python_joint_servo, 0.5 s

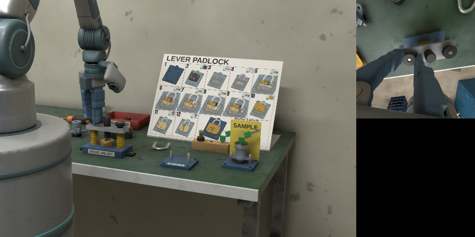R joints -15 37 118 -1 25 -149, 487 117 103, 0 -1 -100, -27 -96 1, 28. Torso joints 248. Base. Camera -743 -943 518, 82 51 -25, 53 -85 1
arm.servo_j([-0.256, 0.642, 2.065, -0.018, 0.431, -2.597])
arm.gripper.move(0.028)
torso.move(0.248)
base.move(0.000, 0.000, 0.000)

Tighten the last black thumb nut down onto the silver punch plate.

arm.servo_j([-0.287, 0.635, 2.085, -0.014, 0.419, -1.356])
arm.gripper.move(0.023)
